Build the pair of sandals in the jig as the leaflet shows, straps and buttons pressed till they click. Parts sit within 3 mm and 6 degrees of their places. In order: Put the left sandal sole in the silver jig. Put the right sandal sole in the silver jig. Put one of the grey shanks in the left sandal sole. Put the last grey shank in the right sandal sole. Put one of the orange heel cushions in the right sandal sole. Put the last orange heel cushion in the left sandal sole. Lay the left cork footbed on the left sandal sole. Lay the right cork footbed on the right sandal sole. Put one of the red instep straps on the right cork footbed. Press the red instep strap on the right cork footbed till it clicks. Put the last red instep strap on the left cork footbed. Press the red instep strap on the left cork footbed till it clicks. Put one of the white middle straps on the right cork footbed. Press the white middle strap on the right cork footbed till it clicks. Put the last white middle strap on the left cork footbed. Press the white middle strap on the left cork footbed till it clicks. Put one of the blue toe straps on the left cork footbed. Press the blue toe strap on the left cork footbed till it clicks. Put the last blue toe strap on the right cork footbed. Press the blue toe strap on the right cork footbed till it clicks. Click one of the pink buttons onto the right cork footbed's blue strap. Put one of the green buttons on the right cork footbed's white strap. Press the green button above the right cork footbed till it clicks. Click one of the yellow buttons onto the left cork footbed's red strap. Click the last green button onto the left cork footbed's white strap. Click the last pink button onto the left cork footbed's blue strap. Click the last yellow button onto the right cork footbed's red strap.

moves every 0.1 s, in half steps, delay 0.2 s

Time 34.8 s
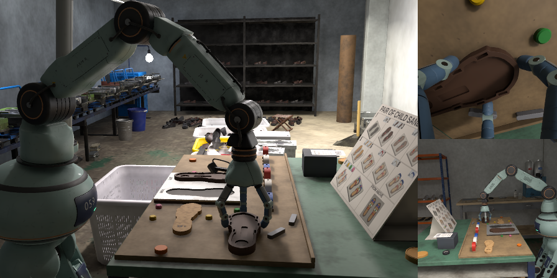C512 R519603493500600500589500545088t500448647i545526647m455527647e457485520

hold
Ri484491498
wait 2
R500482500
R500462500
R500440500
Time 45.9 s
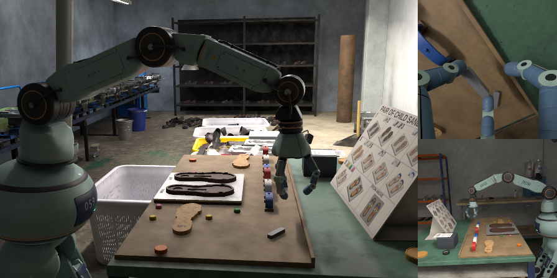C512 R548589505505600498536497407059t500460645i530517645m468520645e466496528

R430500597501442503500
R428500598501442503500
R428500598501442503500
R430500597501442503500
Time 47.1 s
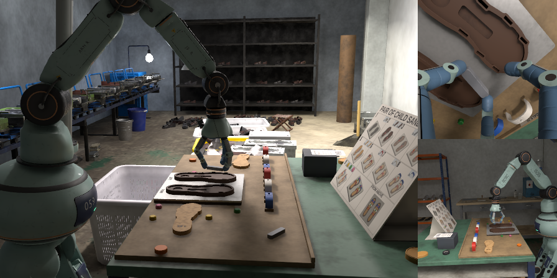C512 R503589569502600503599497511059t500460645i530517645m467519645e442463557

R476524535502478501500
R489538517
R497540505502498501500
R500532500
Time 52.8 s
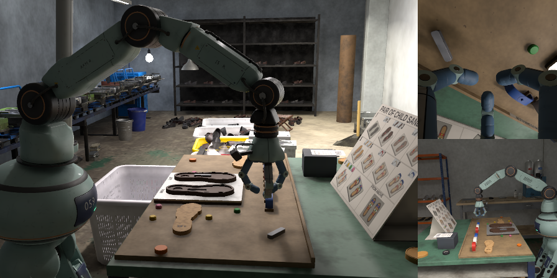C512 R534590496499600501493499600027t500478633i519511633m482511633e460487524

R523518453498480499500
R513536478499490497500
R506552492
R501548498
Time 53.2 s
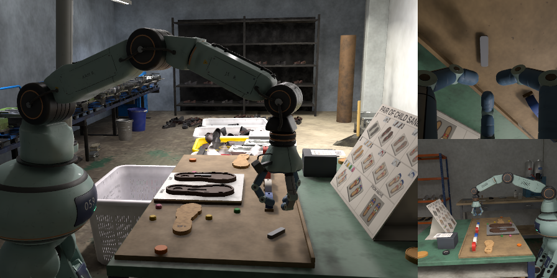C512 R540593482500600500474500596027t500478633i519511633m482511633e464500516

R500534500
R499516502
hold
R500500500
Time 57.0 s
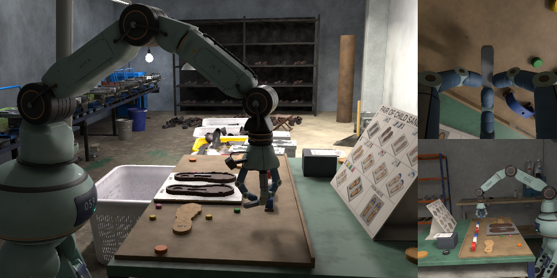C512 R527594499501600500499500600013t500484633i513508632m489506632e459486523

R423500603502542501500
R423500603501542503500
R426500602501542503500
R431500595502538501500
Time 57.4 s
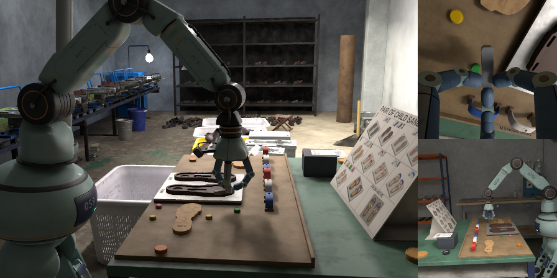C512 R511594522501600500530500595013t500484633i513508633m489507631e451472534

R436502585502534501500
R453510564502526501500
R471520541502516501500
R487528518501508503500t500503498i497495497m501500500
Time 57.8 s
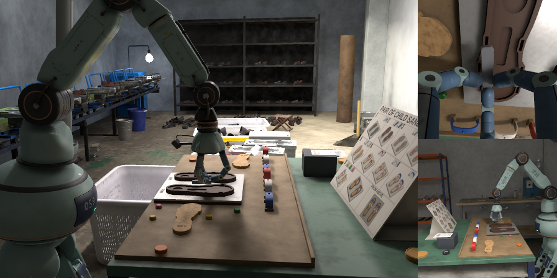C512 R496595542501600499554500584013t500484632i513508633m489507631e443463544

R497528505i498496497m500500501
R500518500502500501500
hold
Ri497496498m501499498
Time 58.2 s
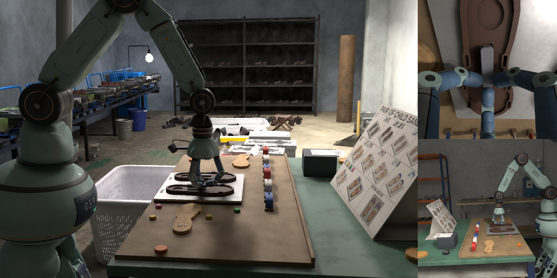C512 R494600545500600499559501581013t500484633i513508633m490507632e445465547

hold
R500500500501500498500m501499499
R501500498504504493500
R499500497506508487500m500500501
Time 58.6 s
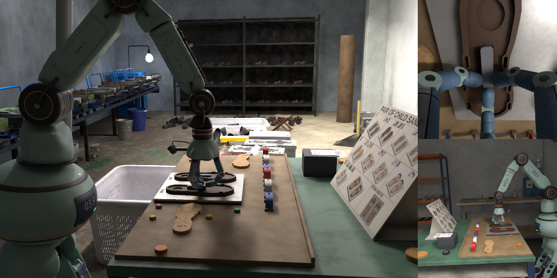C512 R494600545500600500559500581013t500484632i513508633m490506631e445465547

R499500497505506489500
hold
R502502501m501499499
R502504501
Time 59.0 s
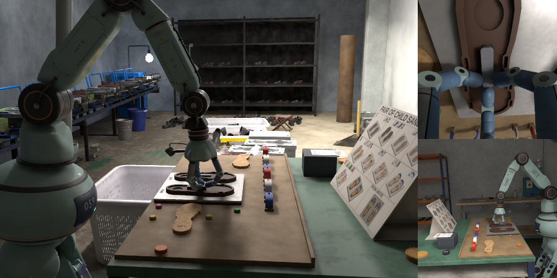C512 R494600545507600503562493578013t500484632i513508633m490507632e444464546

R500506500
R500506500
hold
hold
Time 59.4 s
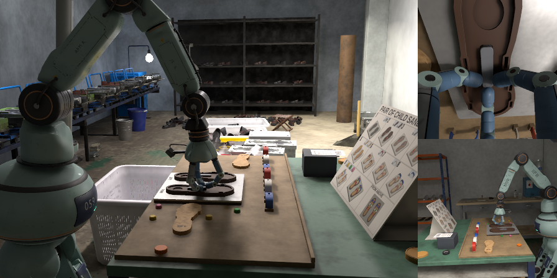C512 R494601545507600503562493578013t500484632i513508633m490506632e444464545

hold
R500500500500502500500
R501500498
hold
Rm500500499
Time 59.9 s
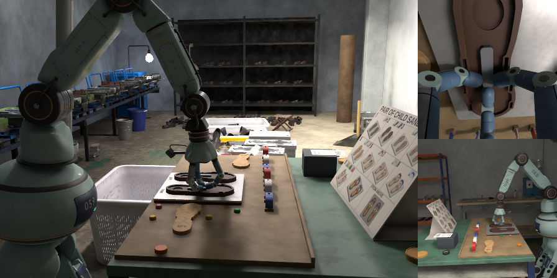C512 R494602545507600503562493578013t500484632i513508633m490506632e444464545

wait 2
Rt500501499i498498498
Rt500500501i499500500m500500501
Rt500498500i502501500m498501501
Rt500495500i504502500m496502501
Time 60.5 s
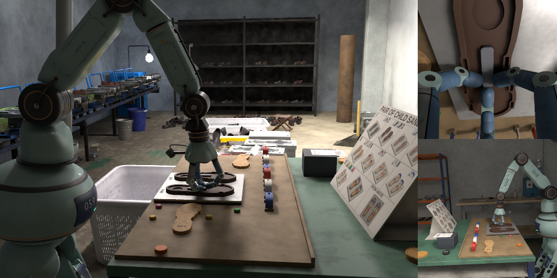C512 R494602545507600503562493578013t500484632i513508633m490506631e444464545

Rt500493500i505503500m493504500
Rt500493500i504502500m494503500
hold
Rt500496501m498501501
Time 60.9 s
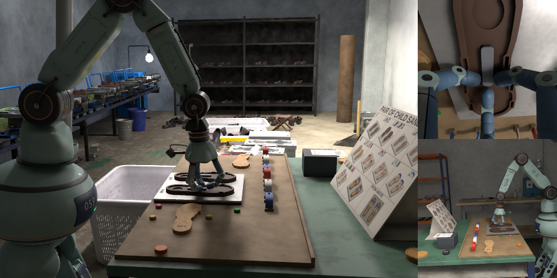C512 R494602545507600503562493578020t500481632i516510633m486508632e444464545

R500500500
R500498500
R500492500
R500486500t500499501
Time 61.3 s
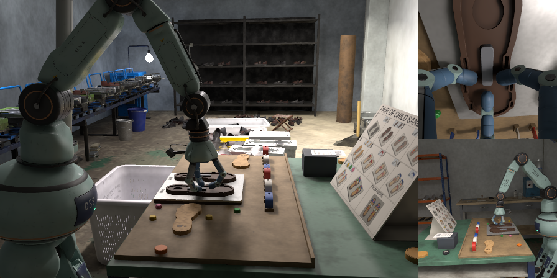C512 R494601545507600503562494578027t500477632i518511633m482510632e444464545

R500486500t500502500
Rt500503500
hold
hold
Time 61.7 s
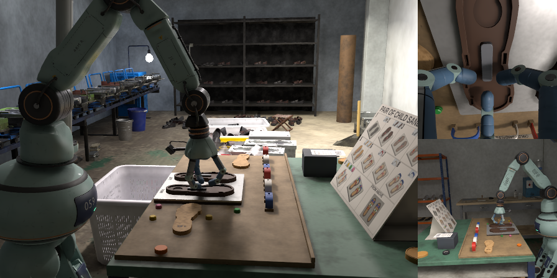C512 R494599545507600503562493578028t500476633i519511633m482510633e443463545

R500480500t500497500i503502500m496502500
R500458500
R498450499
R500454500
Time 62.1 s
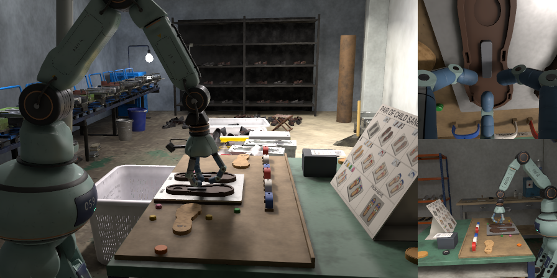C512 R494596545507600503562493578030t500477633i520512633m480511633e441462546

R500472500
hold
hold
hold
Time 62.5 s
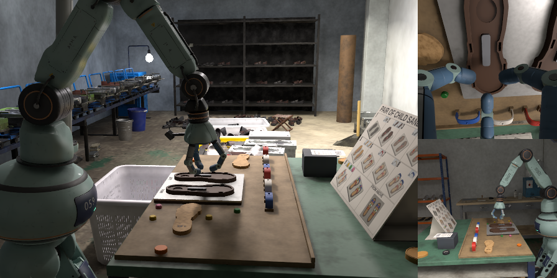C512 R494588545507600503562493578034t500475633i521513633m478512633e435457546

hold
B500504500
B500510500
B499518500
B499525500
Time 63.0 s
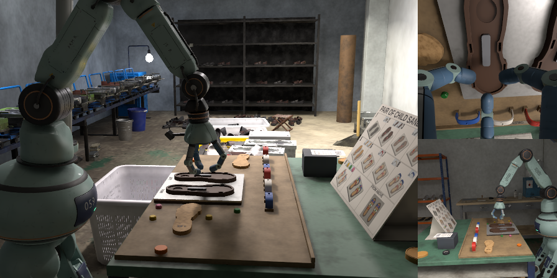C512 R494588545507600503562493578034t500475633i521513633m478512633e435457546

B500529500
B500532500
R502500501 B500533501
B500532501
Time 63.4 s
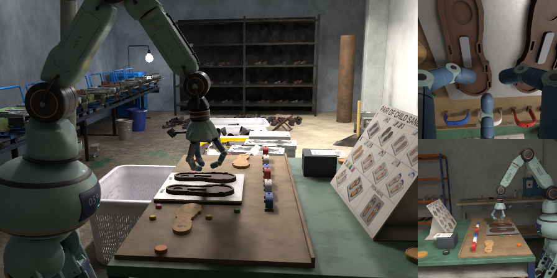C512 R495588555507600503562493578034t500475633i521513633m478512633e436458556

B500529500
B500524500
B500518500
B499511500
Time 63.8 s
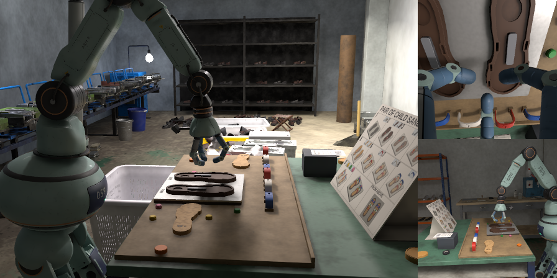C512 R497588570507600503562493578034t500475633i521513633m478512633e438457570

hold
hold
hold
hold
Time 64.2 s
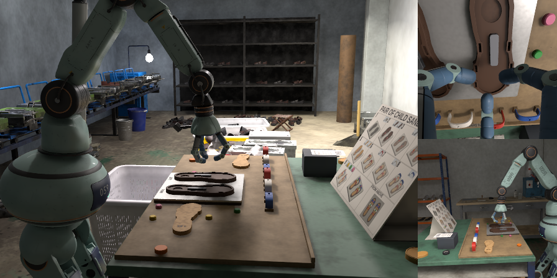C512 R497588575507600503562494578034t500475633i521513633m478512633e438457575

hold
hold
hold
R499500497
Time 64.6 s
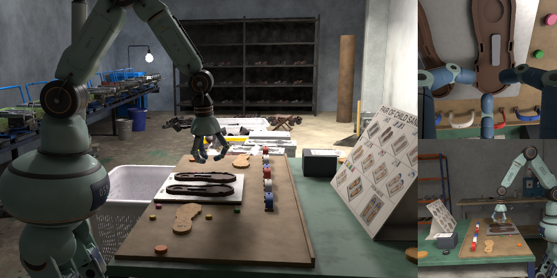C512 R497588575507600503562493578034t500475633i521513633m478512633e438457575

R496500485
R493500465
R488500434499500502500
R481500406
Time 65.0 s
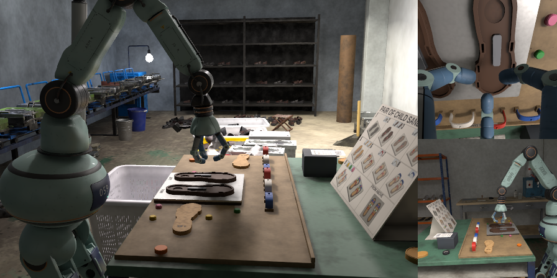C512 R497588573507600503562493578034t500475633i521513633m478512633e438457575

R476500386499498502500
R475500379
R473500373496498503500
R473500373
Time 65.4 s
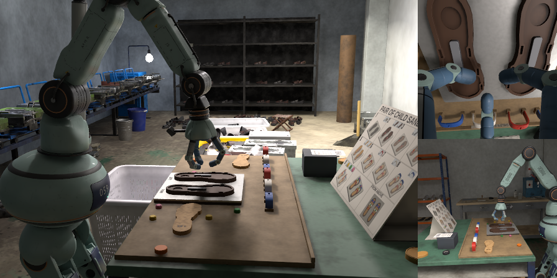C512 R493588555506600503562494578034t500475633i521513633m478512633e437457567

R475500374496500503500
R475502374496500503500
R474502376498498504500
R473500373498498504500
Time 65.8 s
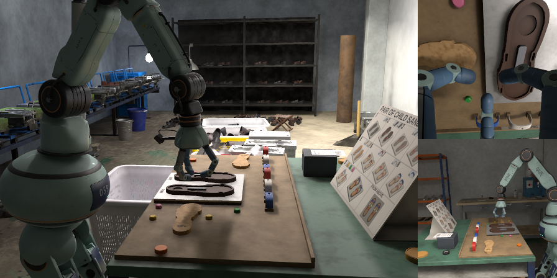C512 R487588527505600502561495579034t500475633i521513633m478512633e435459555

R474500371496498503500
R474500371
R474500371496500503500
R475502374496500503500
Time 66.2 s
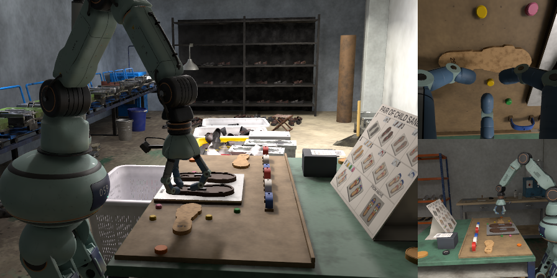C512 R481588500503600502560496580034t500475633i521513633m478512633e435464542

R477510379496500503500
R477520388496498503500
R483542416
R490560444
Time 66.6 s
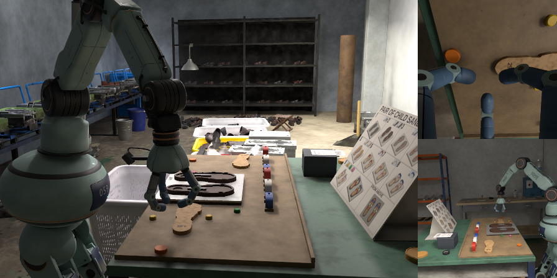C512 R474589473501600501560498580034t500475633i521513633m478512633e434472528

R495556473
R499538493
R502520501
hold
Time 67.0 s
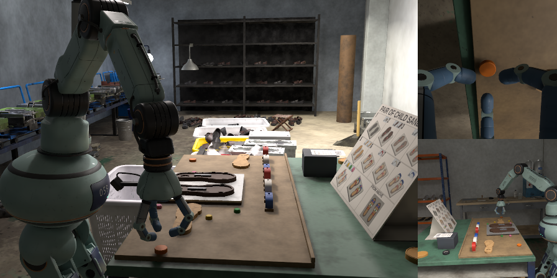C512 R471600459500600501559499581034t500475633i521513633m478512633e435483517

hold
hold
R496508503
R496516505499500502500
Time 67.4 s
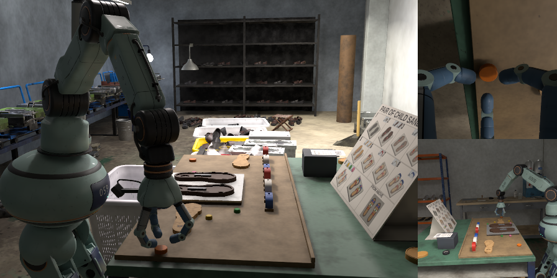C512 R472602459500600500559500581034t500475633i521513633m478512633e436484517

R496520503
R500520500
R500514500
hold
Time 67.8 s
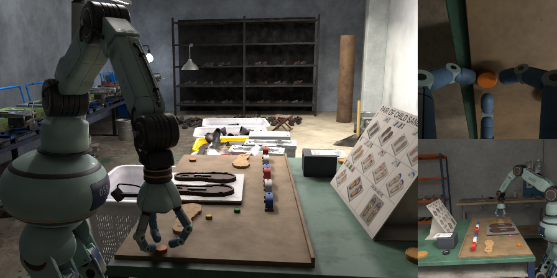C512 R471605460500600500559500581034t500475633i521513633m478512633e436485516

hold
hold
Rt500506500i495497500m504498500
hold
Rt500506500m504498500
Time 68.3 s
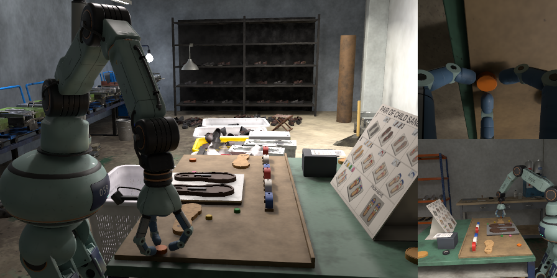C512 R471607460500600500559500581034t500475633i521513633m478512633e437486516

Rt500504500i495497500m504498500
Rt500503500m504498500
Rt500499499i498499498m502499499
Rt500501498i496497496m504498497
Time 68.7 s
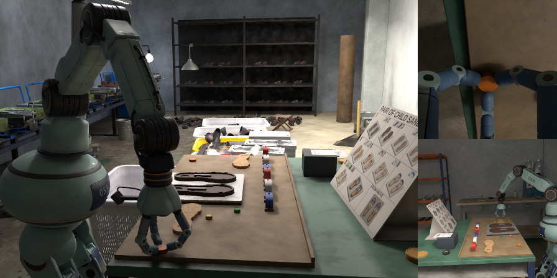C512 R471606460500600500559500581023t500482633i516510634m482510633e436486516

Ri496497496
hold
Ri496498498
hold
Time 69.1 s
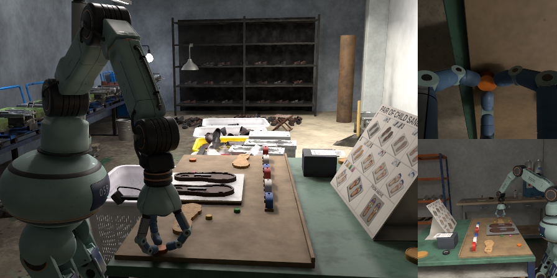C512 R471606460500600500559500581022t500481632i516509632m483510632e436486516

Rm503498498
hold
R500492500
R500478500
R499462502
R500450504
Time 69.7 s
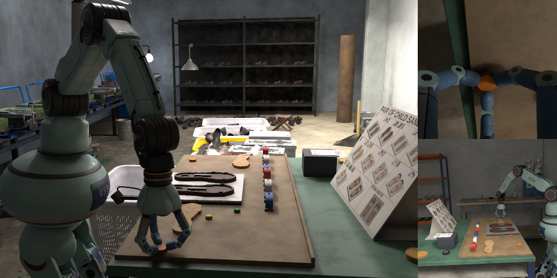C512 R471606460500600500559500581022t500481632i516509632m483509632e436486516

R501454516
R500474540
R502492568
R502498592
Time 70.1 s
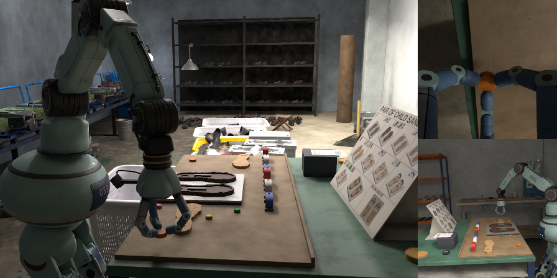C512 R471597461500600499559501580022t500481632i516509632m483509632e434480520

R503500608
R504500615502502501500
R503500617
R503500617
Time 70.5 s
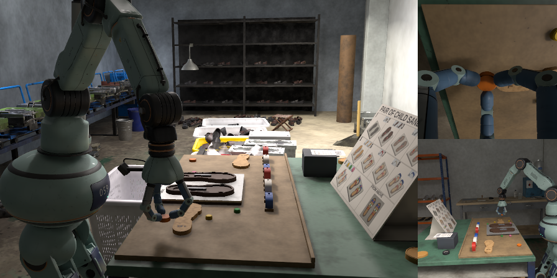C512 R472596480500600499559501581022t500481632i516509632m483509632e435471530

R502500619
R502500619
R503500617t500502498i497498498m503497497
R505500618
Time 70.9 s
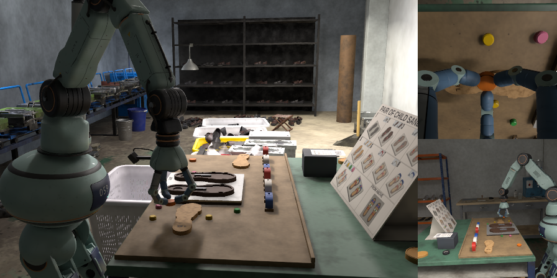C512 R473596506499600499560501580022t500481632i516509632m483509632e435463543

R504500615
R504500611
R503502595
R503508571
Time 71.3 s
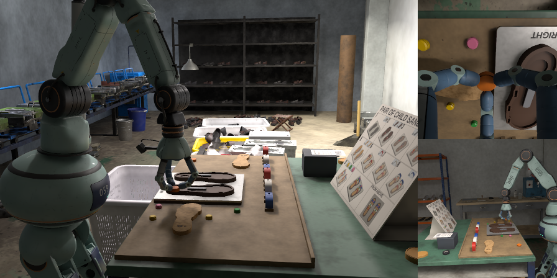C512 R474595532499600499560501580022t500480632i516508632m483509632e435458556

R503514544
R501520521
R501518507
hold
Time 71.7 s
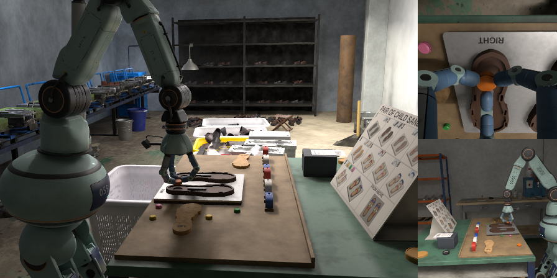C512 R474597548499600499560501580022t500480632i516508632m483509632e436457563

R500502500
hold
hold
R500502500
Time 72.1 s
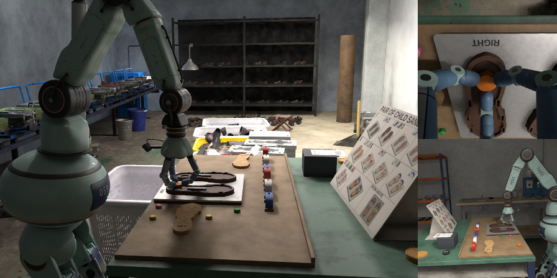C512 R474599549499600500560501580022t500480632i516508632m483509632e438459563

R500506500
R500508500
R500506500
R500504500
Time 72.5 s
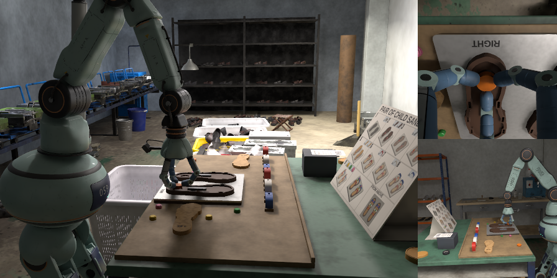C512 R474600549499600500560501580022t500480632i516508632m483509632e438459563

R500504500t500503498i498498499m503497498
R500504500
hold
hold
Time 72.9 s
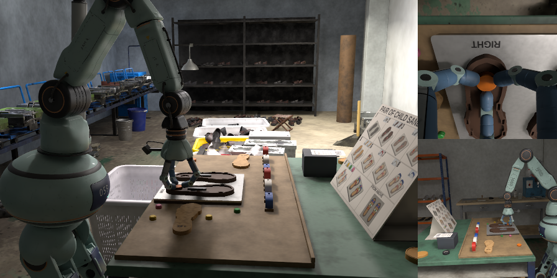C512 R474601549499600500560501580022t500480632i516508632m483509632e439460562

hold
Rt500502499i499499499m501499499
Rt500500501i499500500m501500500
Rt500498500i502501500m498501500
Rt500495500i504502500m496502500
Ri506503500
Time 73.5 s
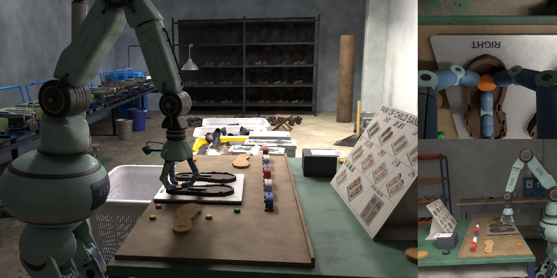C512 R474602549499600500560501580022t500480632i516508632m483509632e440460562

Ri505503500m497502500
Rt500498500i504503500
hold
R500498500i502502501
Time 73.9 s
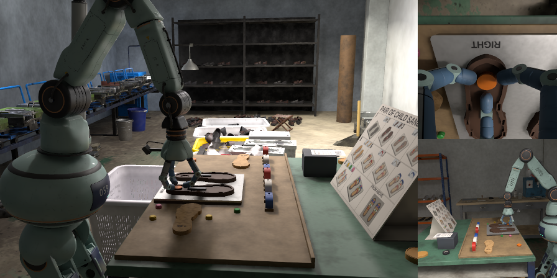C512 R474601549499600500560501580031t500476632i520511632m479511632e439460562

R500496500
R500492500i500500501
R500486500m500501500
R500486500t500500501m500501501
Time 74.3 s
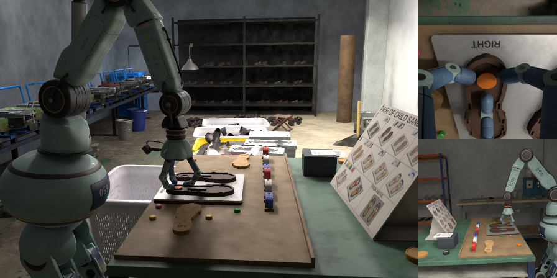C512 R474601549499600500560501580034t500475632i523513633m479511632e439460562

Ri499500500
hold
hold
R500492513
R501486534
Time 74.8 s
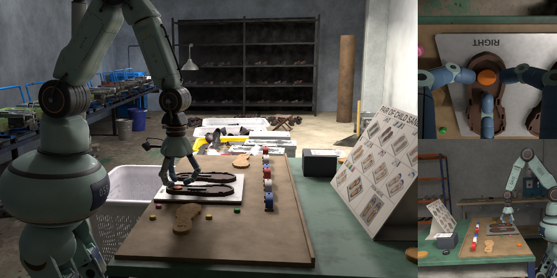C512 R474599549499600500560500580034t500475633i522513633m478512633e437458563

R503490562
R506498588
R509500609
R508500620
